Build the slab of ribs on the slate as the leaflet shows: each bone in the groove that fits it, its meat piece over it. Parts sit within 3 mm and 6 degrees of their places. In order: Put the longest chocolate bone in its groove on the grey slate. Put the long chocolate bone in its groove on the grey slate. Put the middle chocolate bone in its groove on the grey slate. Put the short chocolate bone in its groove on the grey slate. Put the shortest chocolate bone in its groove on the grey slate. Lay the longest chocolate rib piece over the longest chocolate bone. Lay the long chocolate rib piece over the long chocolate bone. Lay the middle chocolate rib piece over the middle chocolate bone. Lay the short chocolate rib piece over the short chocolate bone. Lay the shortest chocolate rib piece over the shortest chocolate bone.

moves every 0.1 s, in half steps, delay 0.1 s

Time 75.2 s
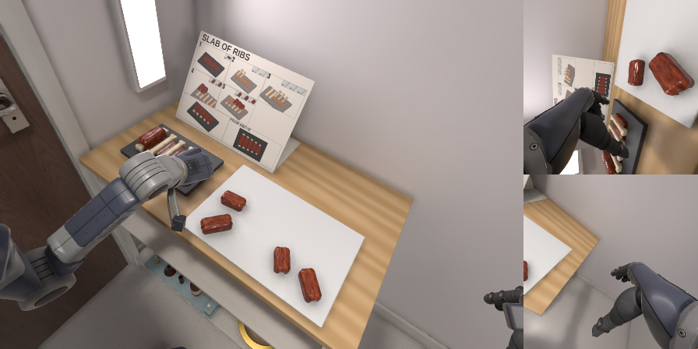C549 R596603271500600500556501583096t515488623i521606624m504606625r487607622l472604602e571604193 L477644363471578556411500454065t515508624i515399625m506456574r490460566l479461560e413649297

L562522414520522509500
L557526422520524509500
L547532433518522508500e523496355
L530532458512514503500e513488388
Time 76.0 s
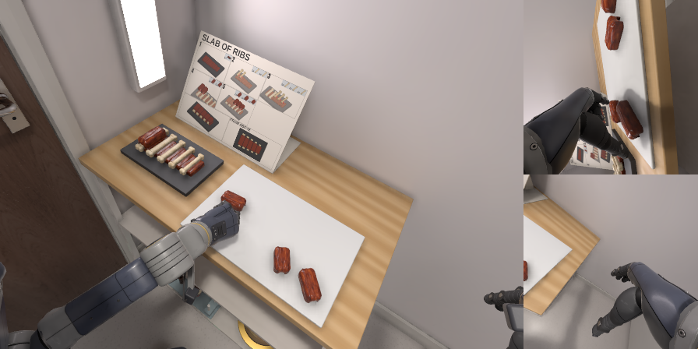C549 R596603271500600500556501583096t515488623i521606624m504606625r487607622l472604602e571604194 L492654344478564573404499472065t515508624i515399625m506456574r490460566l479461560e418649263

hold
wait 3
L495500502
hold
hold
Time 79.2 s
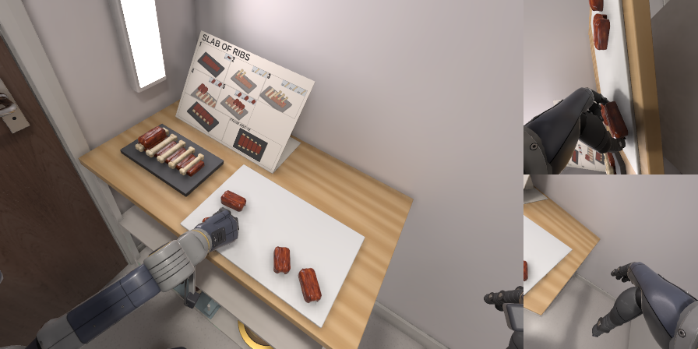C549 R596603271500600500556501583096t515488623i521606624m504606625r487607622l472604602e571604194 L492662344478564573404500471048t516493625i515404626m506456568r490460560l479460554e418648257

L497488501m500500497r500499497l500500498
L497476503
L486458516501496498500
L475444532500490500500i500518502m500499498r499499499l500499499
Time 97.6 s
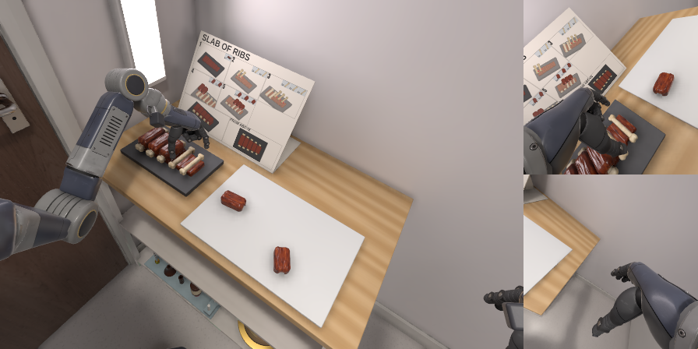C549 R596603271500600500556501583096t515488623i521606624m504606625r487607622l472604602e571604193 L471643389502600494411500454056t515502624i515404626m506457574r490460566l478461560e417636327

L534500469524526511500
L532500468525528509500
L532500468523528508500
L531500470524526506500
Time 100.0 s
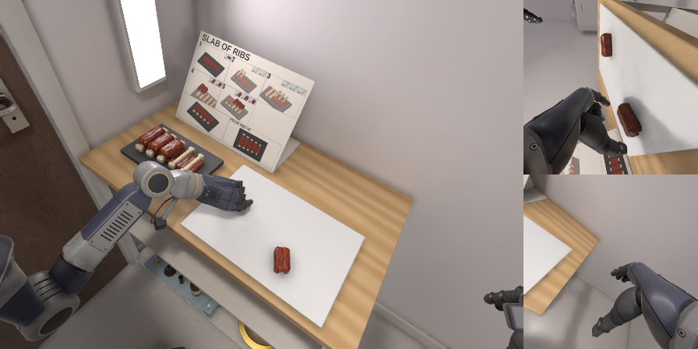C549 R596603271500600500556501583096t515488623i521606624m504606625r487607622l472604602e571604193 L501654363534564569410500544056t515502624i515404626m506457574r490460566l478461560e417651289

L497502501t500497500i500502500
L497508501t500491501i500508501m500500499r500500499l501499498
L496518500500498500500t500497500i500503500m500499500r500500501l501500499
L496528500t500502500i500498500r500500501
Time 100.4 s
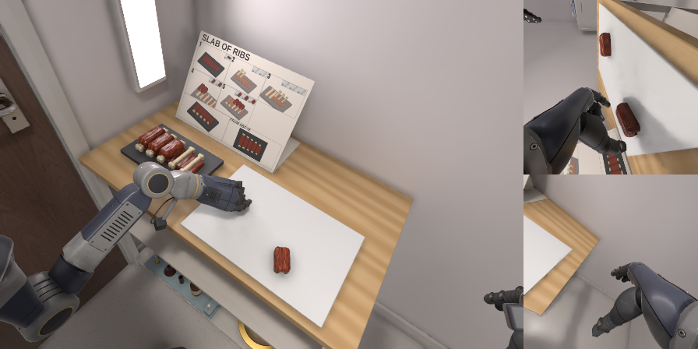C549 R596603271500600500556501583096t515488623i521606624m504606625r487607622l472604602e571604193 L501656363534564569410500544049t515497625i515409626m506457573r490460565l479461559e417651289

L496530500i500496499m500500501l500500501
L497520501
L498512499
hold
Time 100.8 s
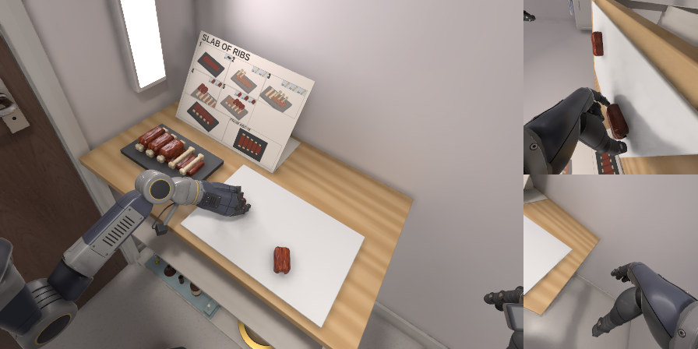C549 R596603271500600500556501583096t515488623i521606624m504606625r487607622l472604602e571604193 L501661364533564569410500544054t515500625i515406625m506457574r490460566l479461560e417651285

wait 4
L496500500
hold
L497498501
hold
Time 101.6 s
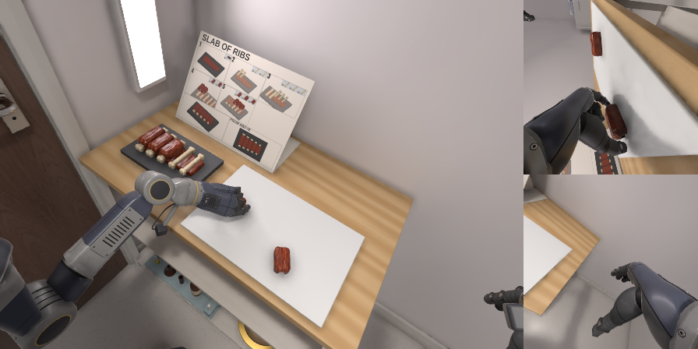C549 R596603271500600500556501583096t515488623i521606624m504606625r487607622l472604602e571604193 L501662364533564569410500544054t515500625i515406625m506457574r490460567l479461560e417651285

hold
Lt499497499i500505500
Li500506500
Lt500496500i500506500
Lt500494500i500506500
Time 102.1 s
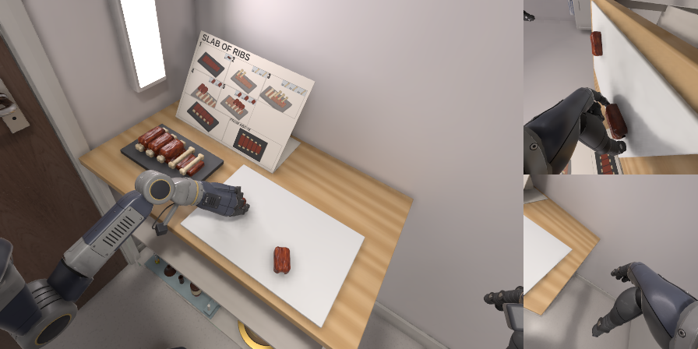C549 R596603271500600500556501583096t515488623i521606624m504606625r487607622l472604602e571604193 L501661364533564569410500544049t515497624i515411625m506457574r490460567l479461560e417651285

Lt500494500i500501500
Lt500495500
Li500506500r500500499
Lt500489500i501516500m500500497r500500497l500500498
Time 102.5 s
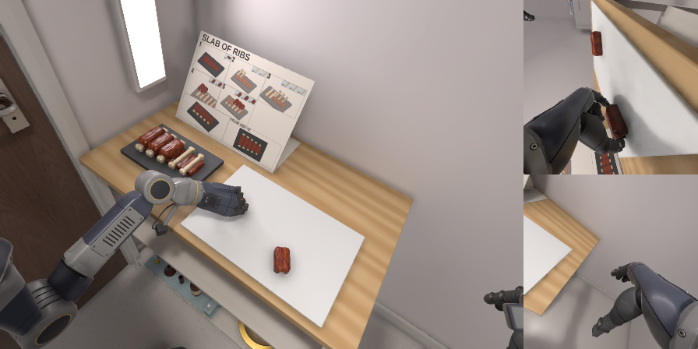C549 R596603271500600500556501583096t515488623i521606624m504606625r487607622l472604602e571604193 L501661364533564569410500544044t515493624i515412625m506457574r490460567l479461560e417651285

Lt501482499i502523498
Lt501480499i502522498m500500497r500500497l501500497
Lt501478498i502522497m500500497r500500497
Lm500500497r500500497l501499497
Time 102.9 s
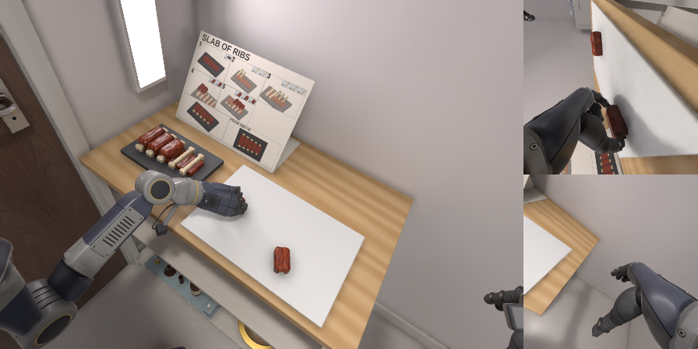C549 R596603271500600500556501583096t515488623i521606624m504606625r487607622l472604602e571604193 L501661364533564569410500544041t515493624i515416625m506457571r490460563l479461557e417651285

Lt501478498m500500497r500500497
Lm500500497r500500497l500500498
Lm500500497r500499497l500500498
L496498498
L496488498m500500497r500499498l500499498
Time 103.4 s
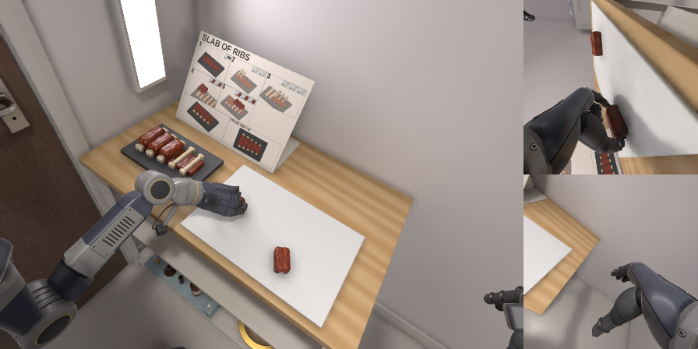C549 R596603271500600500556501583096t515488623i521606624m504606625r487607622l472604602e571604193 L501661364533564569410500544041t515493624i515416625m506456566r490460558l479460553e417651285

L496474500500498500500
L490458507500492500500
L483448514500486500500m500499499r499499499l500499499
L476452520500476500500
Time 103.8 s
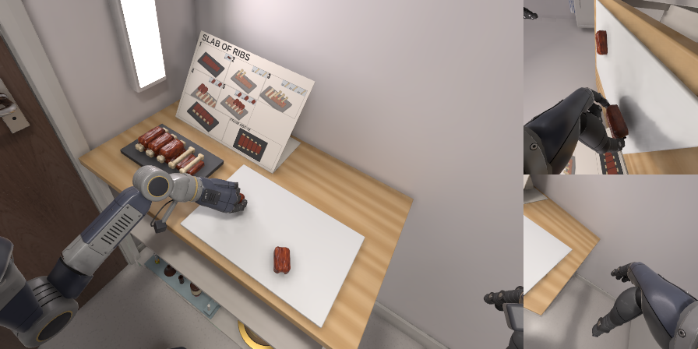C549 R596603271500600500556501583096t515488623i521606624m504606625r487607622l472604602e571604193 L499655365530564570408500540041t515493624i515416625m507456563r491459557l479459552e417651289

L470462524500468500500
L468470527500464500500m500499500r500498499
L467476529500464500500
L467482529500464500500
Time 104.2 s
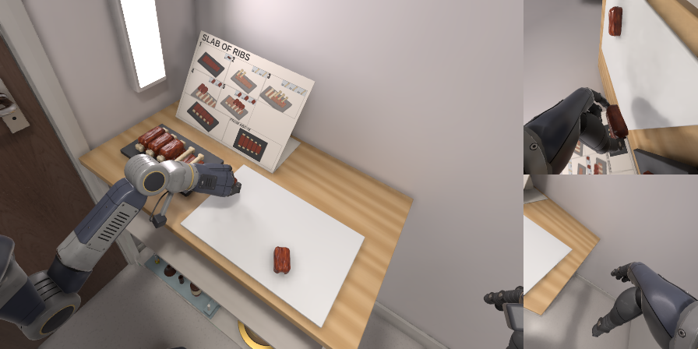C549 R596603271500600500556501583096t515488623i521606624m504606625r487607622l472604602e571604193 L494648370515565575402500520042t515493624i515416625m506455563r490458556l478458551e417651290

L465484528500464500500
L465488528500464500500
L467490529500464500500
L466492531502464501500
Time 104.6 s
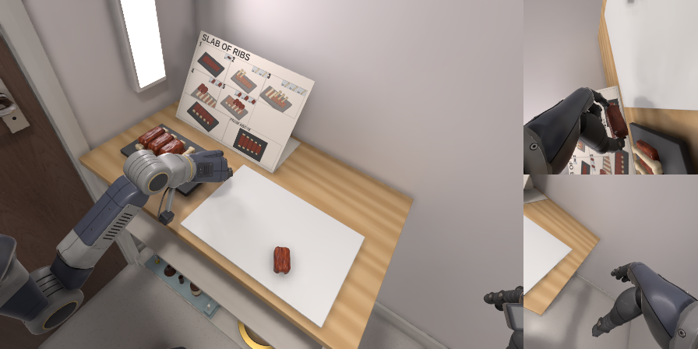C549 R596603271500600500556501583096t515488623i521606624m504606625r487607622l472604602e571604193 L485644377491565575401499489042t515493624i515416625m506455563r490457556l478458551e418650293

L466492531502464501500e500496524
L465496530500464500500e501496527
L465496530501464498500e505496528
L466498531500464500500e508494530
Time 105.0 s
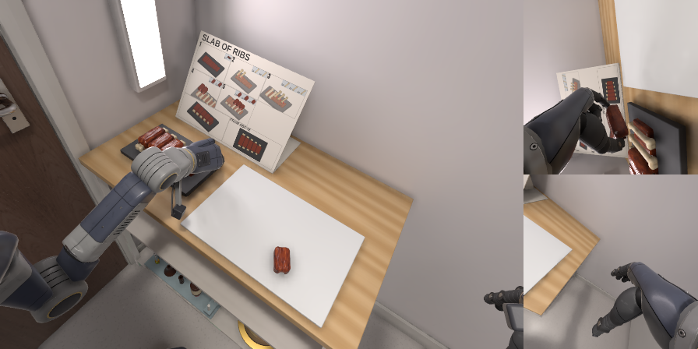C549 R596603271500600500556501583096t515488623i521606624m504606625r487607622l472604602e571604193 L477643384471565570407499462042t515493624i515416625m506455563r490457556l478458551e419649298

L469498530500464500500
L469500530500464500500
L467504529500464500500
L467506529502464501500
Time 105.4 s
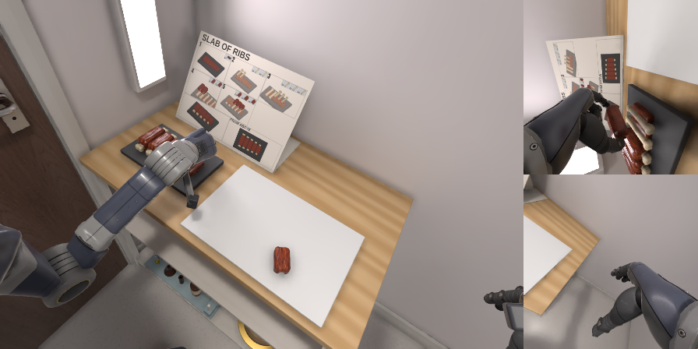C549 R596603271500600500556501583096t515488623i521606624m504606625r487607622l472604602e571604193 L469643391452565559422499438042t515493624i515416625m506455563r490457556l478458551e422647305

L470506528502464501500
L476508524500468500500
L480512520500472500500
L486516511500484500500
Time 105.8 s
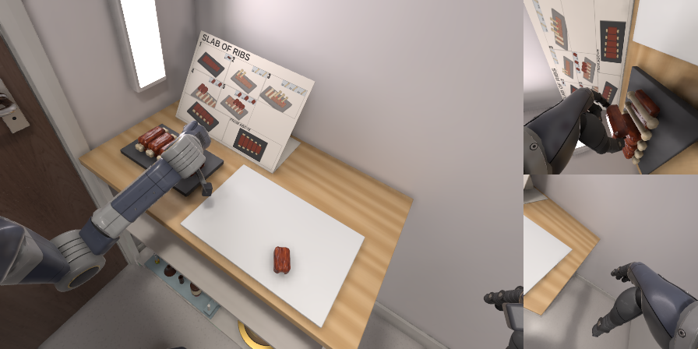C549 R596603271500600500556501583096t515488623i521606624m504606625r487607622l472604602e571604193 L463645397438564545440499420042t515493624i515416625m506455563r490457556l478458551e425645311

L492518503500494500500
L496512500
L498504499t502478498
hold
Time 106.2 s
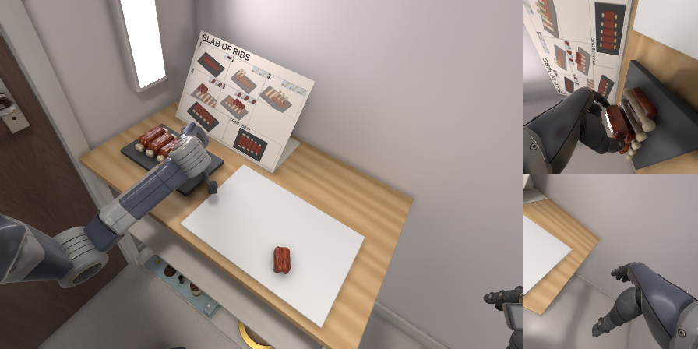C549 R596603271500600500556501583096t515488623i521606624m504606625r487607622l472604602e571604193 L462648398436564542445499417042t515493624i515416625m506455563r490457556l478458551e425645310

hold
L498504499501500498500
L498510499
L497518501503502499500
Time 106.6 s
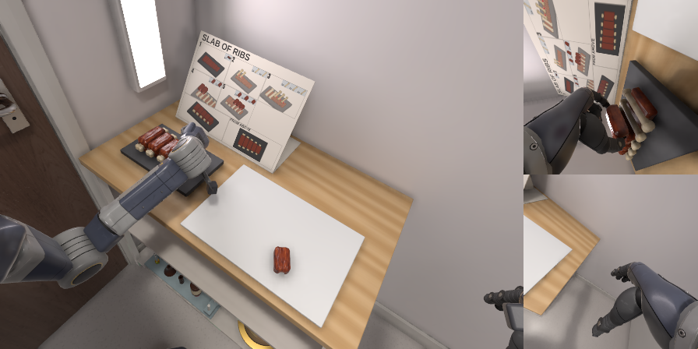C549 R596603271500600500556501583096t515488623i521606624m504606625r487607622l472604602e571604193 L462649398436565542445500417042t516493624i515416625m506455563r490457556l478458551e425645310

L497524501503502499500
L498522499
L498514499
L498506499
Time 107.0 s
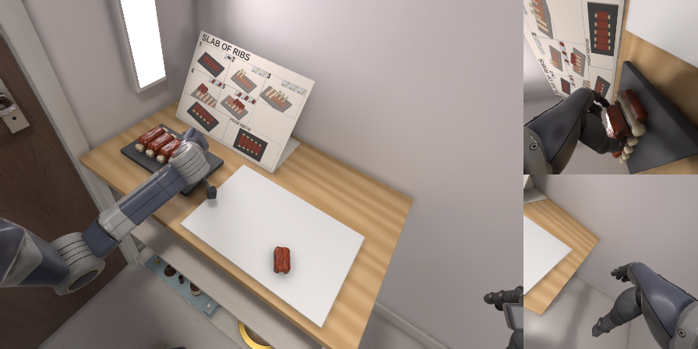C549 R596603271500600500556501583096t515488623i521606624m504606625r487607622l472604602e571604193 L462654398437564543444501417042t516493624i515416625m506455563r490457556l478458551e424647307

hold
hold
hold
L498500499501500498500
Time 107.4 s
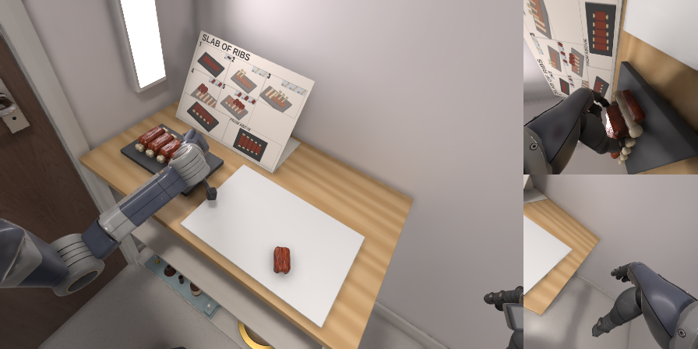C549 R596603271500600500556501583096t515488623i521606624m504606625r487607622l472604602e571604193 L462654398437564543444501417042t515493624i515416625m506455563r490457556l478458551e424647307

L498502499
hold
hold
Lt503483499i501516499
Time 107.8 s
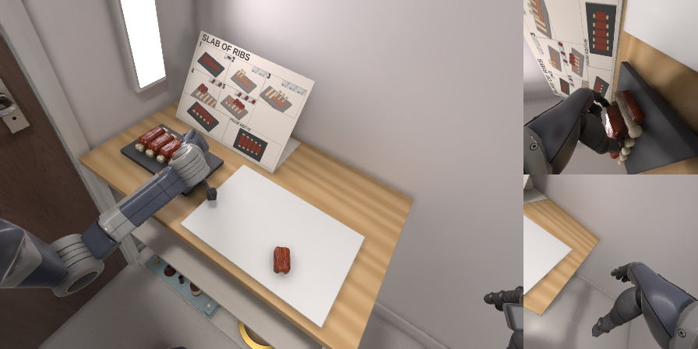C549 R596603271500600500556501583096t515488623i521606624m504606625r487607622l472604602e571604193 L462655398437565544444501417042t514493624i515416625m506455563r490457556l478458551e423647307

Lt501494500i500505500
Lt500501500i500499500
Lt500502500i500498500
Lt500503500i500498500
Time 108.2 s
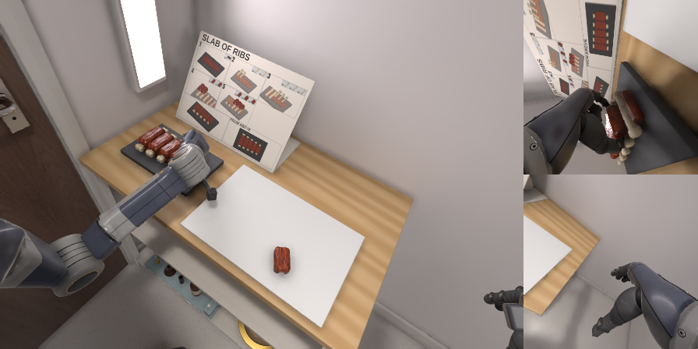C549 R596603271500600500556501583096t515488623i521606624m504606625r487607622l472604602e571604193 L462655398437565544444501417045t513494624i515414625m506455563r490457556l478458551e424647307

Lt501504500i500497500
Lt502506500i500493500m500501505r500502504l500502504
Lt501504500m500502507l500501503
Lt501502500i500497500m500502508r500502506l501502506
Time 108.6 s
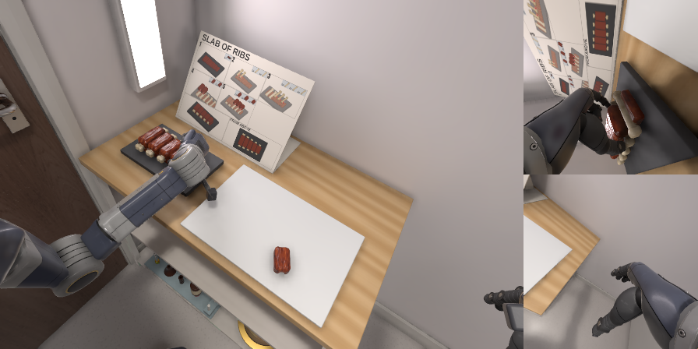C549 R596603271500600500556501583096t515488623i521606624m504606625r487607622l472604602e571604193 L462655398437565544444502417052t514499624i515408625m506456566r490458558l478460553e423647307

Lm500500506
L496496498i500501500r500500504l501501504
L496486498t501500500m500500502r500500502
L500474496r500500502l500500502
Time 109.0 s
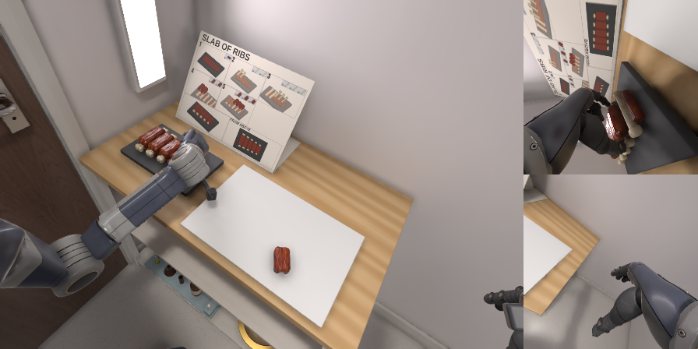C549 R596603271500600500556501583096t515488623i521606624m504606625r487607622l472604602e571604193 L462654398437565544444501417053t515500624i515407625m506456573r490459564l479461558e423647307

L514462482496496494500t500499500r500500502
L532458468490494487500
L545466452486490478500r500501501
L554476443483488470500
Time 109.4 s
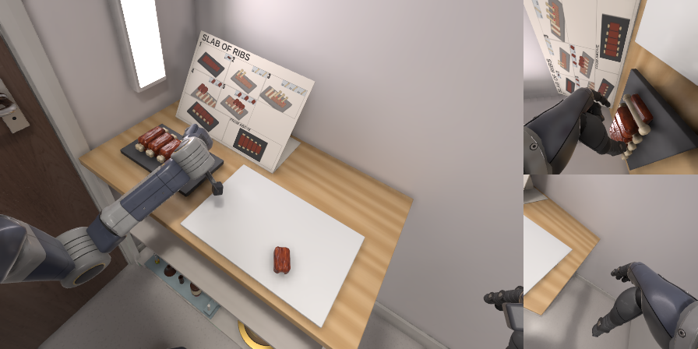C549 R596603271500600500556501583096t515488623i521606624m504606625r487607622l472604602e571604193 L468646391442573537448501415052t515499624i515407625m506457574r490459566l479461560e428644312

L558482438482486468500
L557486436483486468500
L557490436483486468500
L560492435483486468500e528490506
